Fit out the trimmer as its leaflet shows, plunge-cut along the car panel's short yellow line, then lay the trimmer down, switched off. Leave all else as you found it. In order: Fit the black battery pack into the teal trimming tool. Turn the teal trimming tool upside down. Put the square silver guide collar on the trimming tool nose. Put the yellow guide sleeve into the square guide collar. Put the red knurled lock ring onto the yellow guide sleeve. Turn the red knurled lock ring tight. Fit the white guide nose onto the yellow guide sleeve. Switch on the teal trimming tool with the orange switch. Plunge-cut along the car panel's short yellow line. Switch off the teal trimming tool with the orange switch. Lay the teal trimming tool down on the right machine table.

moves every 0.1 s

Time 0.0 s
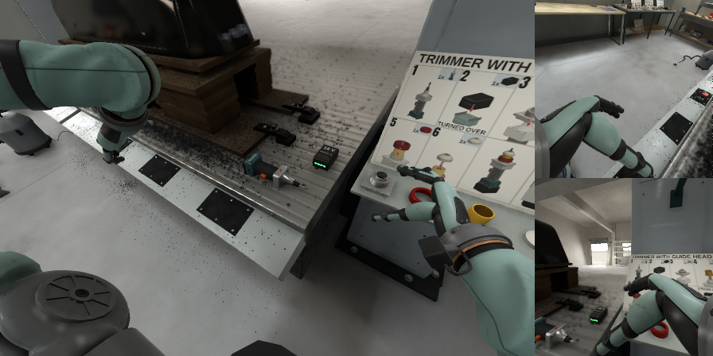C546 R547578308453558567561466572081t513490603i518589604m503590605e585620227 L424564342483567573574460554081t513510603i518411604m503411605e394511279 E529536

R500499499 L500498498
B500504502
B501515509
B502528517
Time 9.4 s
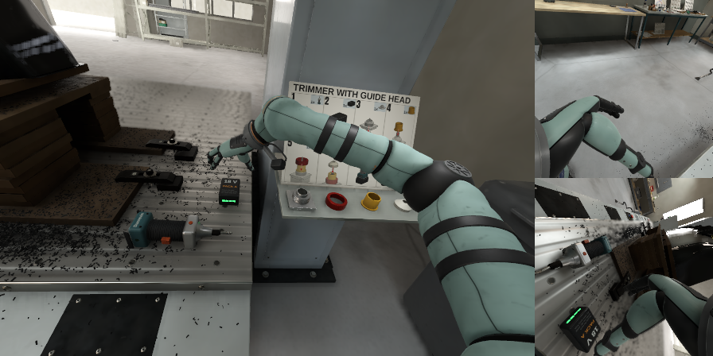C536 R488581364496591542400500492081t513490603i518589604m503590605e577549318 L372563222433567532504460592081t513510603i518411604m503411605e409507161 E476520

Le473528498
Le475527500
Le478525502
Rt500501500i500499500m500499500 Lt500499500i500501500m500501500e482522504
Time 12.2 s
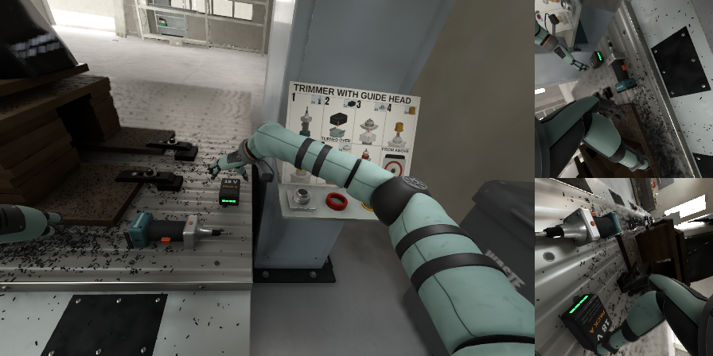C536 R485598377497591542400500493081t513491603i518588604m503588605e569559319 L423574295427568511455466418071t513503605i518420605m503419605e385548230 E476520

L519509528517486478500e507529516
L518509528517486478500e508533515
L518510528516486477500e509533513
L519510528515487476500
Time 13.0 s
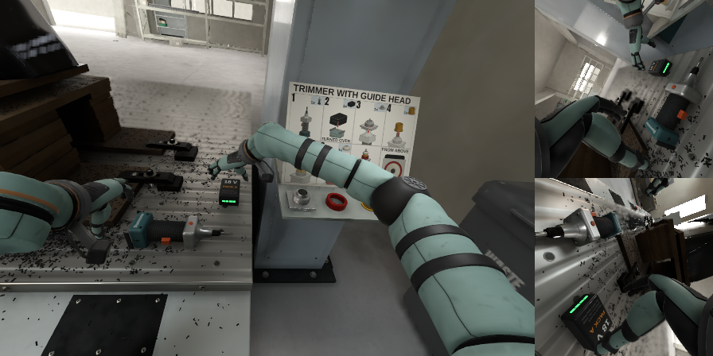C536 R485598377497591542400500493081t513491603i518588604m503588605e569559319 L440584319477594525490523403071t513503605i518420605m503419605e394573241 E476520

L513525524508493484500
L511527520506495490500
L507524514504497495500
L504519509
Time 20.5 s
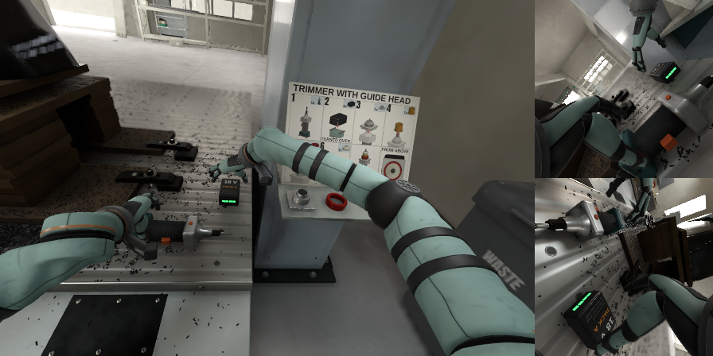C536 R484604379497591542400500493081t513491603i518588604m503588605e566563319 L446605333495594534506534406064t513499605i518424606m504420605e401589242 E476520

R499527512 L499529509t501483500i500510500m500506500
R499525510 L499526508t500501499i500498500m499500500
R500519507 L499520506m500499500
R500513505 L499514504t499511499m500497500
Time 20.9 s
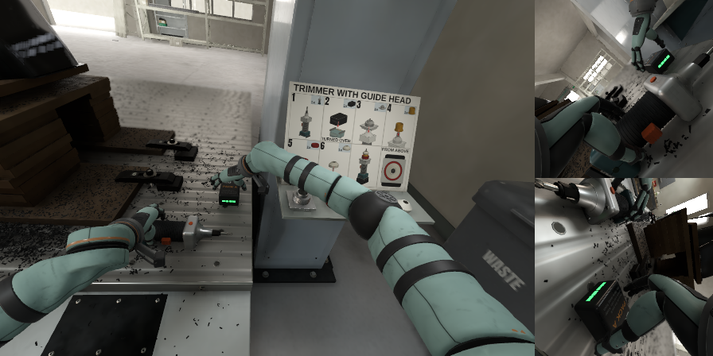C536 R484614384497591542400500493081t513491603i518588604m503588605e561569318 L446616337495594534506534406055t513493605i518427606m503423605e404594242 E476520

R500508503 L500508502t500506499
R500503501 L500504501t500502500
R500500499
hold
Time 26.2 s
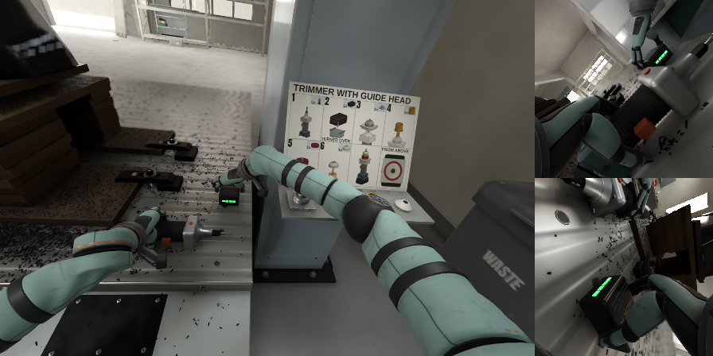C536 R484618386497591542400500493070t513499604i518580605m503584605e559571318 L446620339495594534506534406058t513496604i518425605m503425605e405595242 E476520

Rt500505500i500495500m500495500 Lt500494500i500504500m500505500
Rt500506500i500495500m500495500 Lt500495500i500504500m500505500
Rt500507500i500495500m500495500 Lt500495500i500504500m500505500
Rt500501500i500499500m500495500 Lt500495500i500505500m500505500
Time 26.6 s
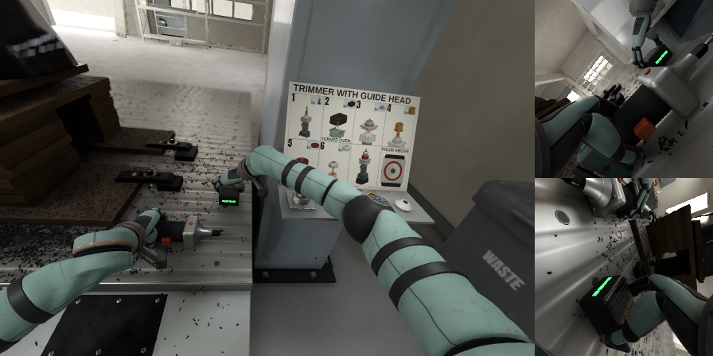C536 R484618386497591542400500493062t513503604i518576605m504578605e559571318 L446620339495594534506534406048t513491604i518430605m503431605e405595242 E476520

Rm500495500 Lt500495500i500505500m500505500
Rm500495500 Lt500496500i500505500m500505500
Rt500509500i500495500m500499500 Lt500496500i500505500m500505500
Rt501525498i500485500m500494500 Lt500501500i500505500m500501500
Rt502540493i499475498m500489499 Lt501488499i500508499m500504499
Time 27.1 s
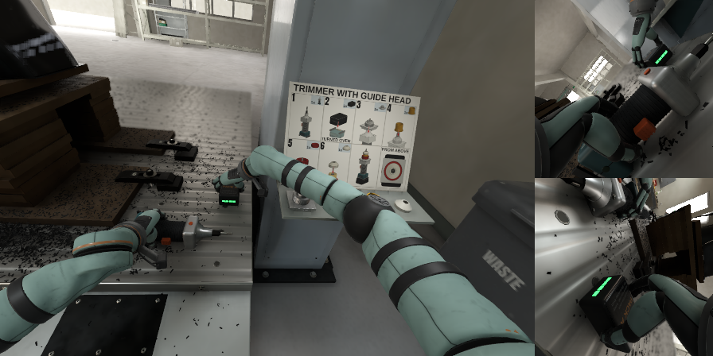C536 R484618386497591542400500493060t513503604i518575605m504576605e559571318 L446620339495594534506534406040t513488604i518435606m504435606e405595242 E476520

Rt503543489i499472496m500486498 Lt502473493i500516496m500509497
Rt503543489i499471496m500485498 Lt504460485i499525492m500514495
L500499499t503468489i499520494m500511496
Ri500471495 L500499499t502472492i499518496m500511498e499497503
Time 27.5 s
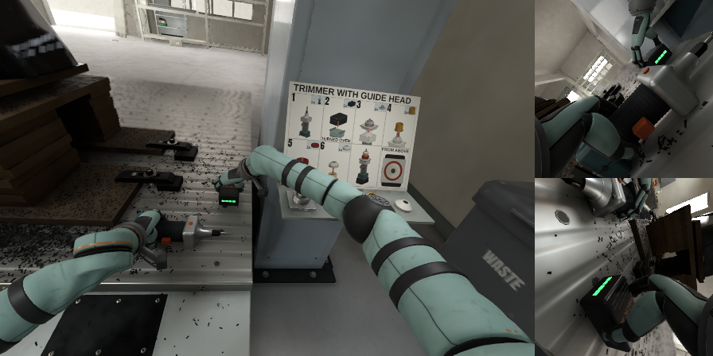C536 R484618385497591542400500493058t513505605i517575605m503576605e559571318 L446620339495594534506534406034t513484604i517437605m503437604e405595241 E476520

L500500500t503470490i500520495m500512497
L500501500t503466488i500523494m500514497
L500502501t504462485i500525492m501514496
L500504501i499525492
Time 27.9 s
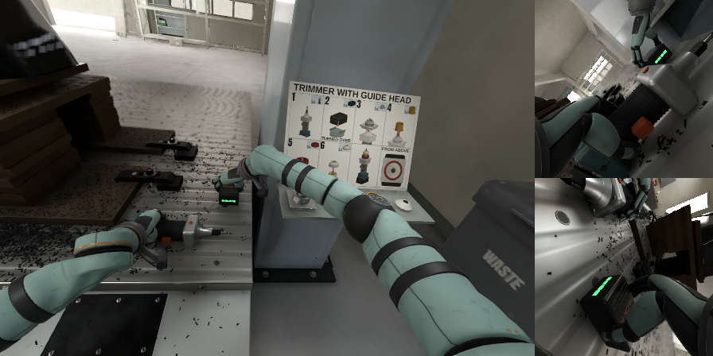C536 R484618386497591542400500493058t513505605i518575605m503576605e559571318 L446621339495594534506535406033t513483604i518438605m503438605e405594242 E476520

Lt504463485
Lt504466486
hold
hold
R500492499 L500496500
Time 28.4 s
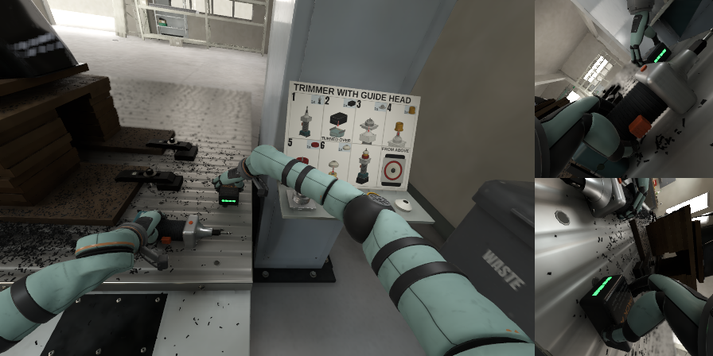C536 R484618385497591542400500493058t513505605i518575605m503576605e559571318 L446621339495594534506535406029t512480603i518439604m504440605e405595242 E476520

R500483498 L501491500500501501500
R501471497500499500500 L503482499501502503500
R503459494 L505473497503503504500
R504450490500499501500e506476502 L507467496504504505500
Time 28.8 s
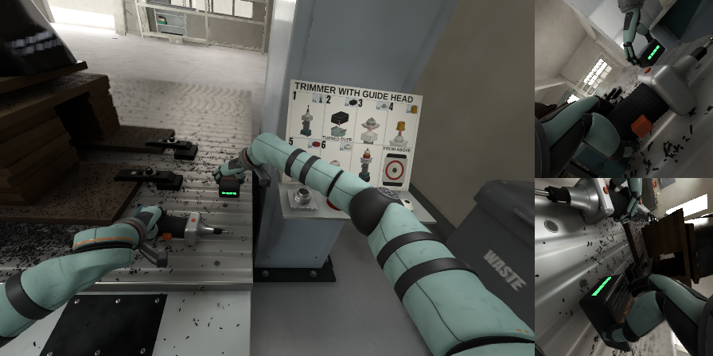C536 R485607384496591542400500492058t513505605i518575605m504576605e562565318 L447616338492593536502536407029t512481603i518439605m504440605e405592242 E476520

R506446488500498501500e507474502 L508462495505505507500
R508444486500497501500e509476500 L510463495506508510500
R508446484499496502500e510478499 L511467495507510512500
R509446482499496502500 L511469495509512515500
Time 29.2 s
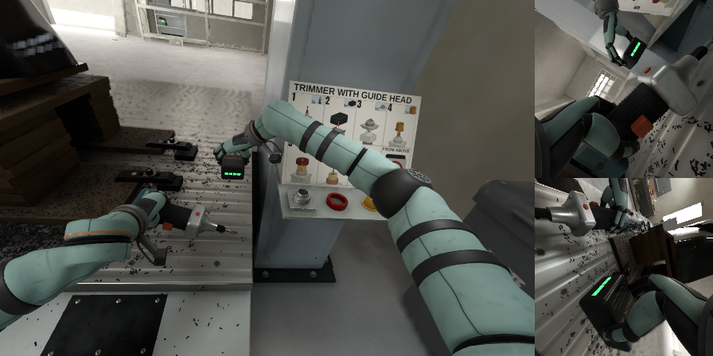C536 R487585379493591542401498488058t513505605i518575605m504576605e568554319 L451602338483587546485543411029t512481603i518439605m504440605e403586245 E476520

R509446481499496502500 L511471494511513516500
R508446479499496502500 L512471494511513517500
R507449476499495502500 L512472494510513517500
R506453471499495502500 L513473494510514517500e493481502
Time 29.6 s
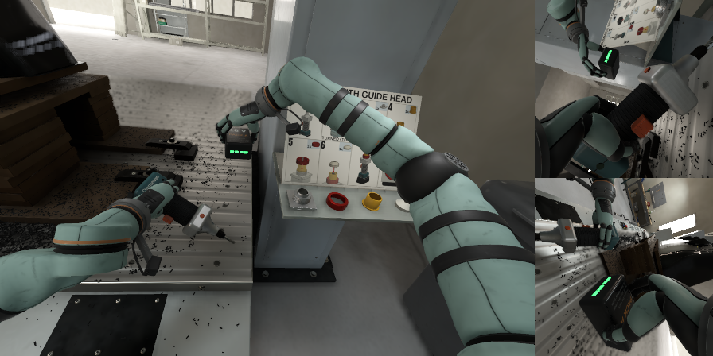C536 R491562371487591540402495481058t513505605i518575605m504576605e574544317 L455590337471572563455549425029t513481603i518439605m504440605e400580245 E476520

R505458465499495502500 L515475494511514517500e494481502
R503461460499494502500 L518478494511514517500e498484503
R501465456499493503500 L521481495510514517500e501486505
R501473453499493503500 L526485495510514518500e504488507
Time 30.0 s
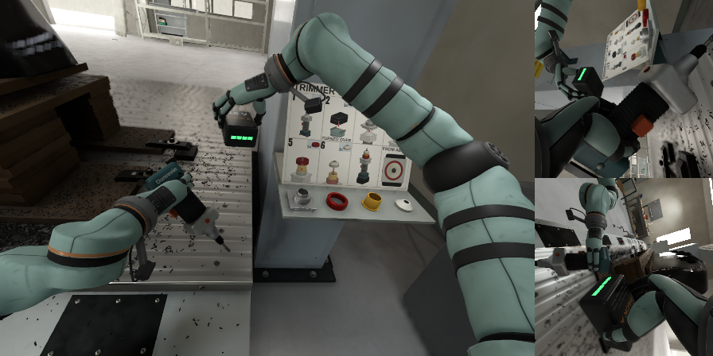C536 R492547355481590538404491473058t513505605i518575605m504576605e580538314 L463581336470552580428543445029t513481603i518439605m504440605e399573247 E476520

R501480452499492503500 L529488495511514518500e506490509
R501489455498492503500 L530488496511514517500e507489510
R500496460498493503500 L530489496510514517500e508487511
R499498470499495502500t504542488i498471495 L530489496510514517500e509484511
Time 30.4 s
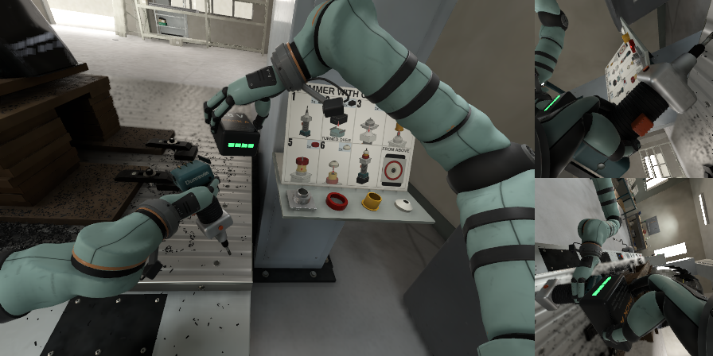C536 R492542336473590535408487463058t513505605i518575605m504576605e587536311 L476576336476529593409526469028t514480603i518439605m504440605e402568251 E476520

R499499480499497501500 L529490496510513517500e509483511
R500499489499498501500 L525490497509512515500e509483510
L521491497507510513500e508485508
L515492497505507509500e506488506
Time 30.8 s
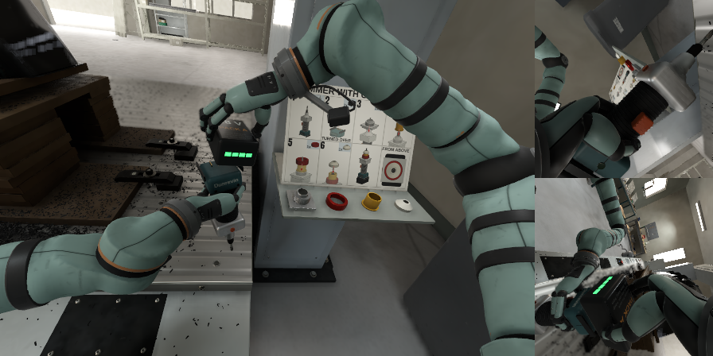C536 R492543331471590533409485460057t515505605i517575605m503575605e589537311 L488573336489511599401506488028t515480603i518439605m504441605e405562255 E476520

L509494497503505506500e504492504
R499497497 L504495497e502495502
L501496498500501500500e501498501
Le500499500
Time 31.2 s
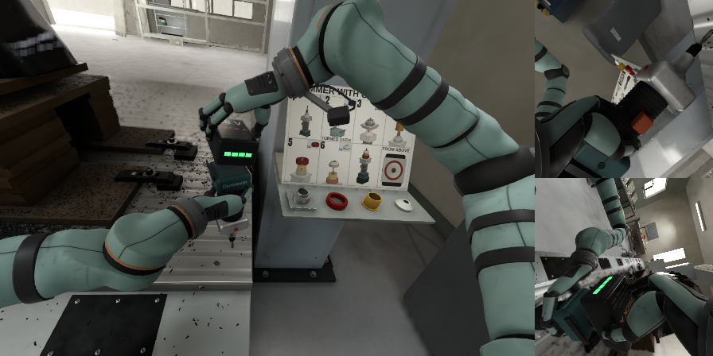C536 R492543331471590533409485460057t515505605i516575605m503575605e589536311 L491572335493507599400501493028t515480603i518439604m504441605e406559256 E476520

hold
Rt501542489
hold
L499496497
R499496497
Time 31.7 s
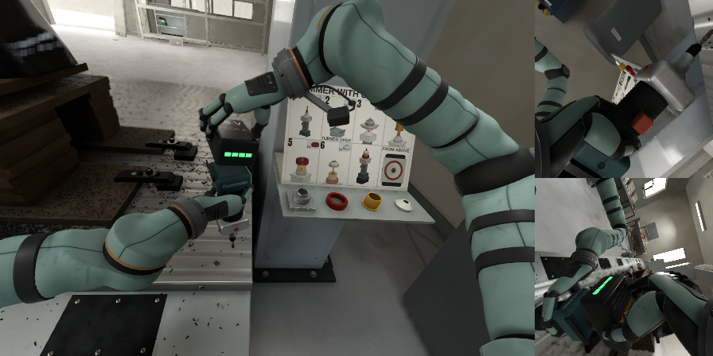C536 R492543331471590533409485460057t514505605i516575605m503575605e589537311 L491572336493507599400501493028t515480603i518439604m504441605e406559256 E476520

Lt501468487
R500497497
Rt500542488i501471495
hold
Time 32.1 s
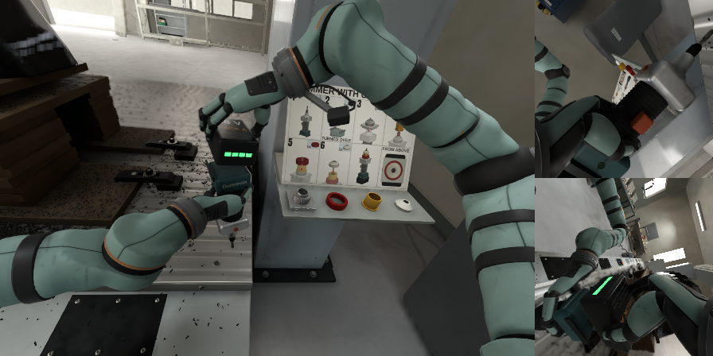C536 R492543331471590533409485460058t513505604i518575605m503576605e589536311 L491572335493507599400501493028t515480603i518439604m504441605e406559256 E476520

R499498497
R498501497500499499500
R498505498500498497500
R497508499500497496500
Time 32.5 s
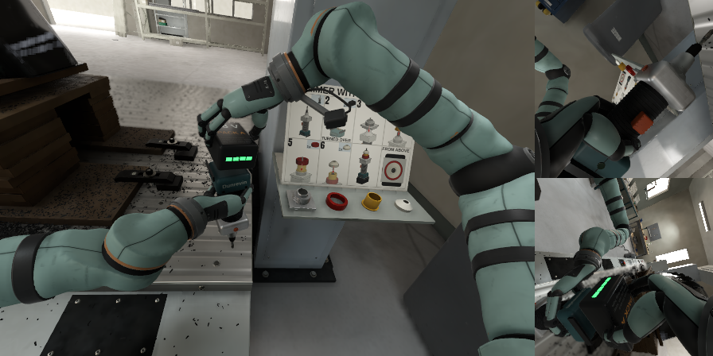C536 R492545331472590533410487459058t511505604i519575605m504576605e588537311 L491572335493507599400501493028t515480603i518439604m504441605e406559256 E476520

R498508499500497496500
R500506499500498497500t505542489 Lt500468487m499511495
R502503499500499498500
R503501499
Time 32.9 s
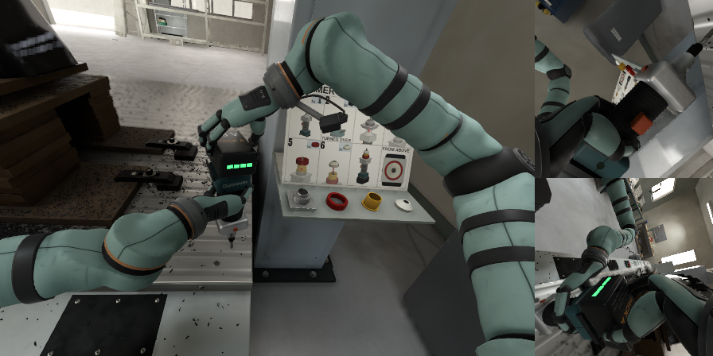C536 R492549332476592531411491456058t512505604i519575605m504576605e587538312 L491572335493507599400501493027t514480603i518439604m504441604e406559256 E476520

R501501498502500497500
R499501497503500493500
R497500496504500492500
R497501496504499493500 L499496497
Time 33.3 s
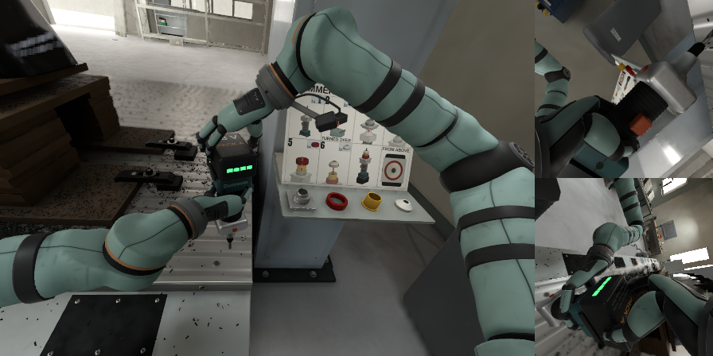C536 R492550332483592535410500456058t513505604i519575605m504576605e584536312 L491572335493508599400500493027t513480603i518439604m504441604e406559256 E476520

R498502496502499495500
R499505497501500498500
R500506498
R501507498 Lt502468487m500509497
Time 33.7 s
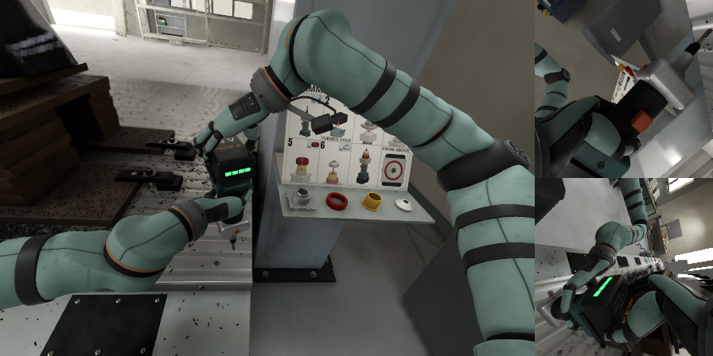C536 R491552331486592537411504455058t511505604i518575605m503576605e583536313 L491573335493508599400500493026t515479603i518439604m504442604e406560256 E476520

R501507499
R501505499
R501504499t507541489i499470496m501483498
hold
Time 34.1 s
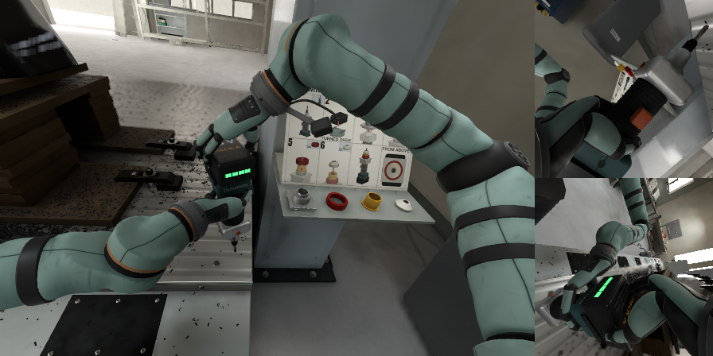C536 R491553331486592537411504455058t510506604i518575605m503577605e583537313 L491573335493507599400500493025t517478603i518439604m504443604e407560256 E476520

hold
R501501499
R501498499t508539491i499471496m500484498
R500494499
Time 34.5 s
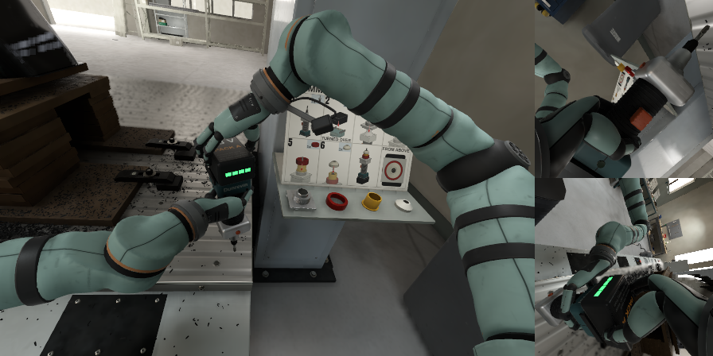C536 R491552331486592537411504455058t512506604i518576605m504577605e583536313 L491573335493507600400500493025t517478603i518440604m504443604e407560256 E476520

R500492499t507537492i499473497m500485498
R500490498
R500489498t504536492
Rm500486498
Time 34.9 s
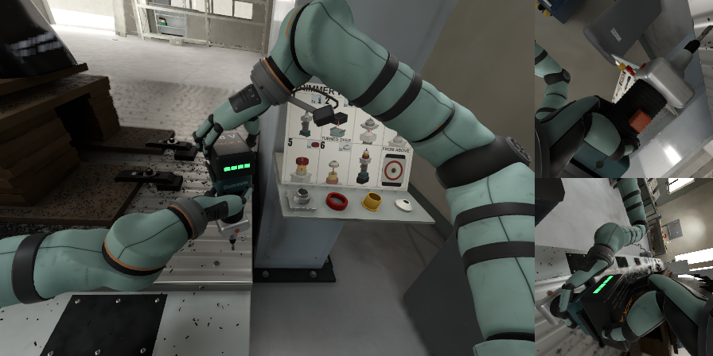C536 R491549331486592536411504455058t516506605i518576605m504576605e582535313 L491572335493507600400500493025t515478603i518440604m504443604e406559256 E476520

R500495498
R500496498
Rt501535492i499473497
Lt503469487
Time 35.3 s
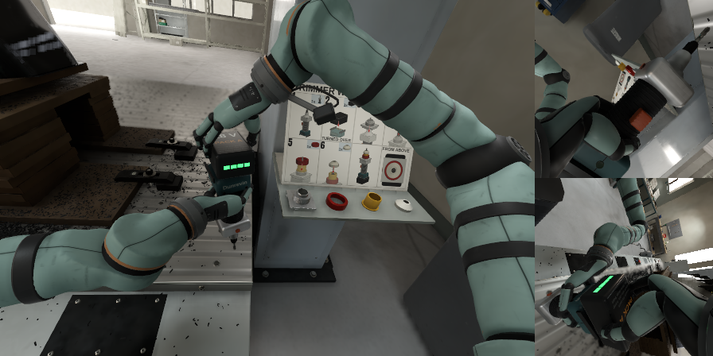C536 R491549331486592536411504455058t516506605i517576605m504576605e582535313 L491572335493507599400501493024t515478603i518440604m504443604e406559256 E476520

hold
Rt499535492i499474497
R500495497
R500493497
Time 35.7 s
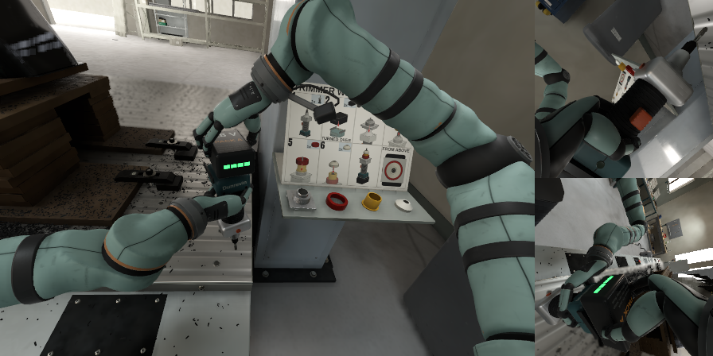C536 R491548331486592537411504455058t515506604i517576605m503576605e582534313 L491572335493507599400501493024t516478603i518440604m504443604e406559256 E476520

hold
R499495498
hold
Rt499535492i500474497m501487498
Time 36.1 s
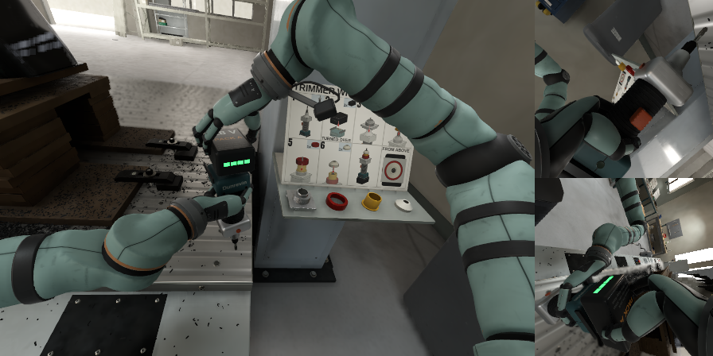C536 R491548331486592536411505455058t515506604i517576605m503576605e581534313 L491572335493507599400501493024t516478603i518440604m504443604e406559256 E476520

R500497497
hold
Rt500538491i500472497m501485498
R500495497499500501500t501541489i500470495
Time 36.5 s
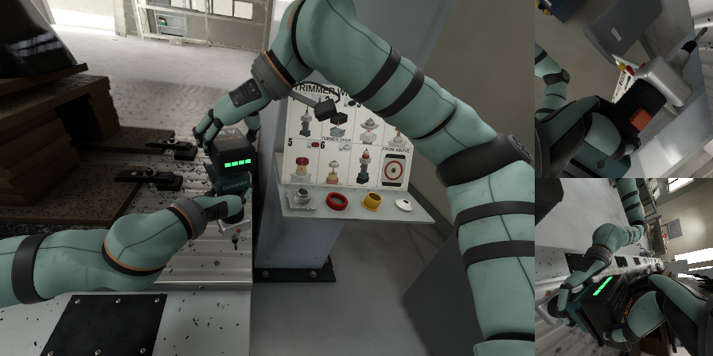C536 R491548331486592536411504455058t513506604i518575605m504576605e581534313 L491572335493507599400501493024t516478603i518440604m504443604e406559256 E476520

R500493498499500503500m500484497
R500491498498500506500e504501499
R500489498497501508500
R500490498497501507500
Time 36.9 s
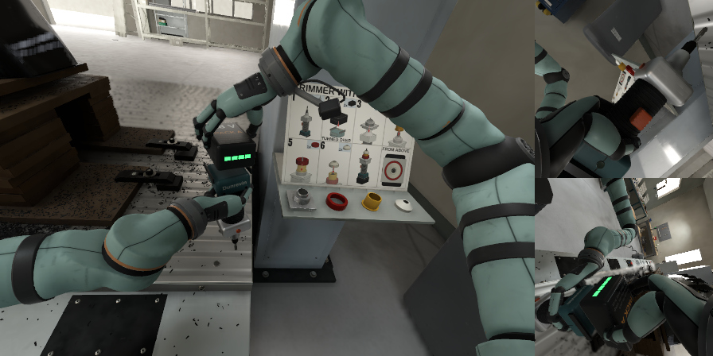C536 R491545331479592533410496456058t512505604i518575605m504576605e584534312 L491572335493507600400501493024t516478603i518440604m504443604e406559256 E476520

R500493498498500504500
R500495498499500502500
Rt504542489
hold
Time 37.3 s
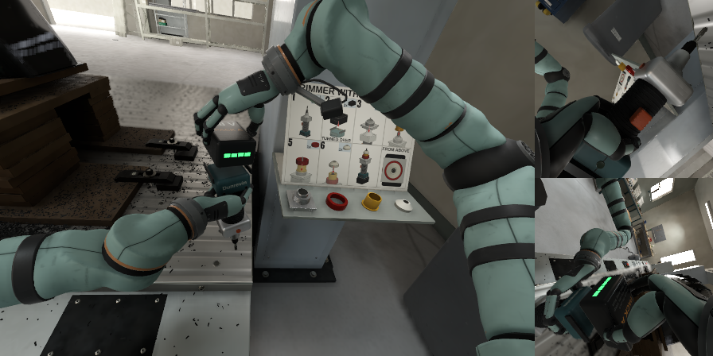C536 R491544331475592531411491456058t512505604i518575605m504576605e585535312 L491572335493507599400501493024t516478603i518440604m504443604e406559256 E476520

hold
R499500497
R499503497499500499500
R499506497
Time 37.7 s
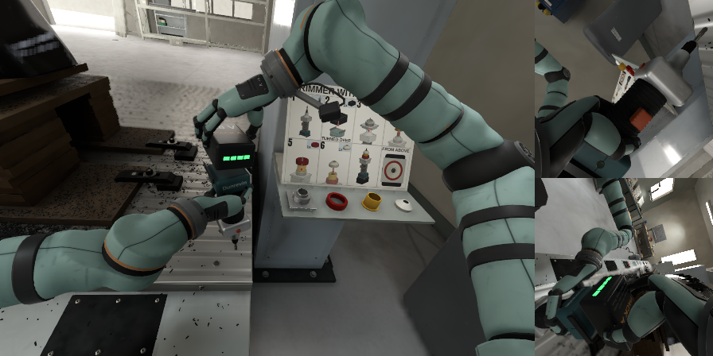C536 R490546331476592530411491456058t512505604i518575605m504576605e585536312 L491572335493507599400501493024t516478603i518440604m504443604e406560256 E476520

R499509497499500498500
R500507497
R502503498
R502501499500499498500
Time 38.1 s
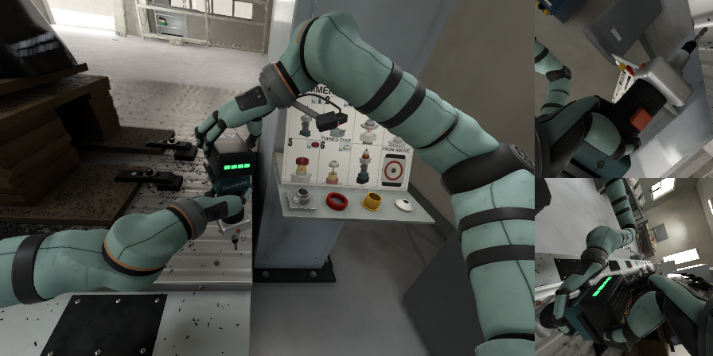C536 R491550331478593529410493456058t512505604i518575605m504576605e585537312 L491572335493507599400501493024t516478603i518440604m504443604e406559256 E476520

R502501498501499496500
R499501497503500494500
R497501496505500492500
R497501496504500493500
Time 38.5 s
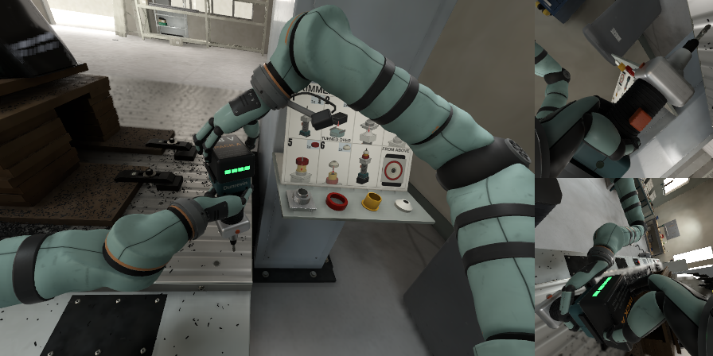C536 R491551331486593534411503455058t512505604i518575605m504576605e582535313 L491572335493507599400500493024t516478603i518440604m504443604e406559256 E476520

R498502496502500496500t505542489
R499505496
R501507497
R501508498
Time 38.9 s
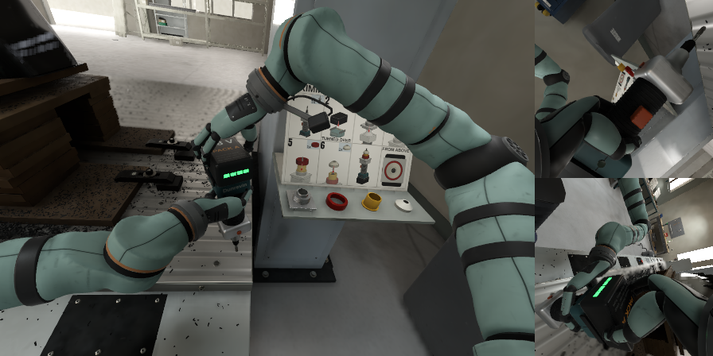C536 R490553331488593535411505455058t511506604i518575605m504576605e581535313 L491573335493507600400500493024t518478603i518440604m504443604e406560256 E476520

R501509498
hold
R501506499500499499500t508541489
hold
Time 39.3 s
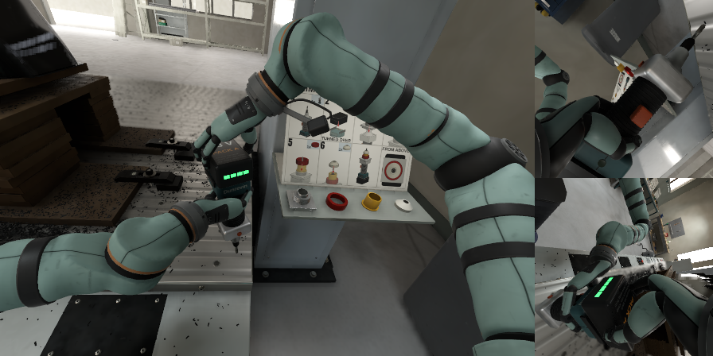C536 R490554330488593535411506455058t510506604i518575605m503577605e582536313 L491573335493507600400500493024t519478602i518440604m504443604e407560256 E476520

Rt506542489i499471496m500484498
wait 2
R500502499t506540490i501472496m501485498
R500499499
R500495499t506538491i501474497m501486498
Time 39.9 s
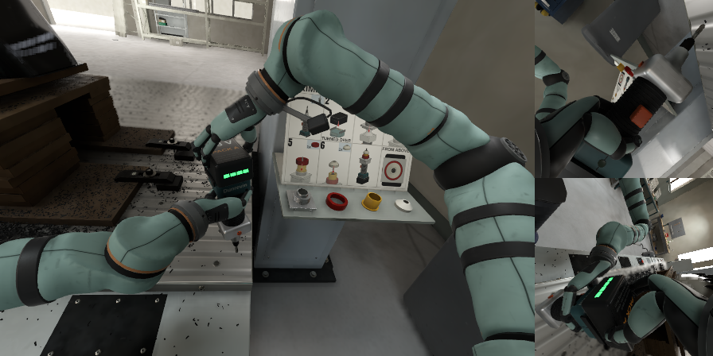C536 R490553331489593535411506455058t510506604i517576605m503577605e581535313 L491573335493507600400500493024t519478602i518440604m504444604e407560256 E476520

R500492498
R499490498t505537492
R499489498
R499490498
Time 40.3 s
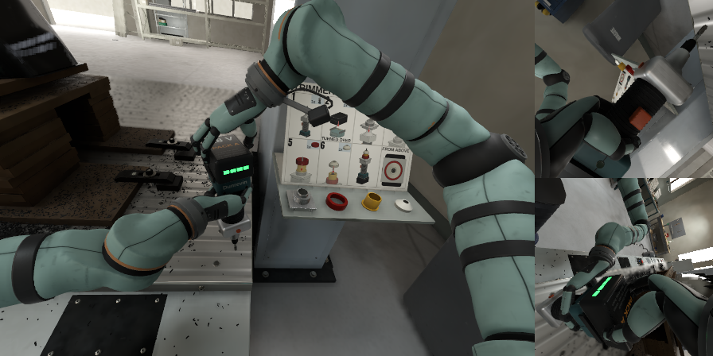C536 R490551331489593534411506455058t512505604i518575605m504576605e580534313 L491572335493507600400500493024t517478602i518440604m504443604e406559256 E476520

Rt502537492i498475497
hold
hold
R500498497t500519499i500487500m500494500
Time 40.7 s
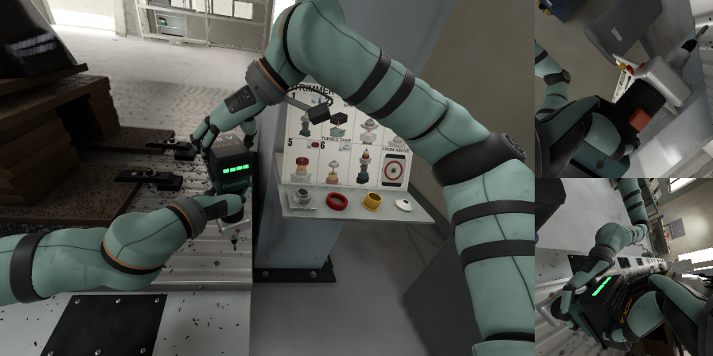C536 R490550331489593534411506454058t513505604i518575605m504576605e580534313 L491571335493508599400501493023t516478602i517440604m503443604e406559256 E476520

R501501497t500501500i501500500m501500500
R501500497t500499500i501501500m500501500
Rt500499500i500502500m500502500
R500496497t500498500i500502500m500502500
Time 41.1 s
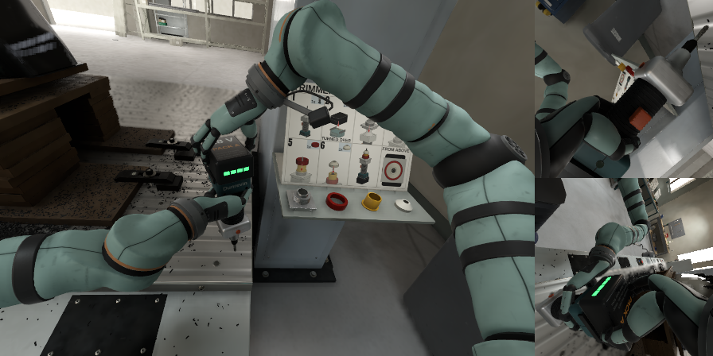C536 R490551331488593534411506455062t513503604i519578605m504578605e581535313 L491572335493508599400501493023t516478602i518440604m504444604e406559256 E476520

R500493496t500498500i500502500m500502500
R501487493t500491499i500508500m500508500
R503481491500501500500t500488499i499511499m499511500
R506479492499503501500t500488499m499509500
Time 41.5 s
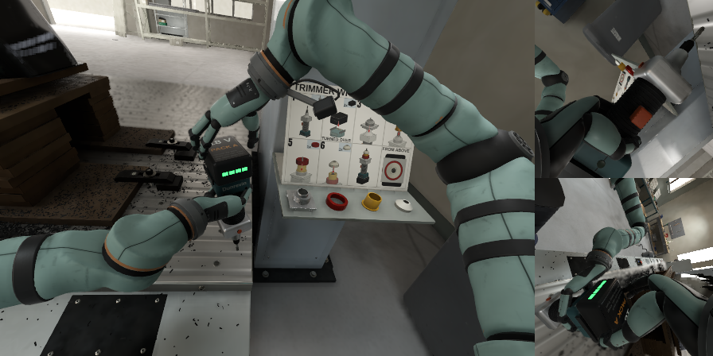C536 R491547329489593534411506455078t513496604i519586605m504585606e581532312 L491572335493507600400501493023t518478602i518440604m504444604e406560256 E476520

R510479495498506502500i499503499 L500496498499500499500
R517484500495512503500 L500496498497500497500
R524492506492517504500 L499497497495500494500
R530500513490521505500t500501500 L497497496491499488500
